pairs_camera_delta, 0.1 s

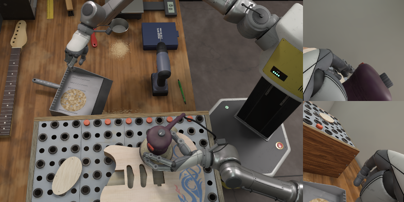R -309 -140 1373, -21 69 69, -43 56 -70, 20, tips 16 26 122, 17 76 123, 7 47 80, -11 44 71. L 23 138 1082, -78 -57 26, 62 -66 42, 104, tips 9 10 133, 25 -111 135, 7 -112 135, -11 -113 132. Camera 1342, 7 -49 -87

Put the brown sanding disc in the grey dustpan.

R: position x=+0 y=+0 z=+0 grip=+1 thumb thumb_x=+0 thumb_y=+0 thumb_z=+0 index index_x=+0 index_y=+0 index_z=+0 middle middle_x=+0 middle_y=+0 middle_z=+0 ring ring_x=+0 ring_y=+0 ring_z=+0 | L: position x=+28 y=+20 z=-11 rotation rx=+0.0 ry=+0.0 rz=+0.2 grip=-1 thumb thumb_x=+0 thumb_y=+0 thumb_z=+0 index index_x=+0 index_y=-2 index_z=-1 middle middle_x=+0 middle_y=+0 middle_z=+0 ring ring_x=+0 ring_y=+0 ring_z=+0
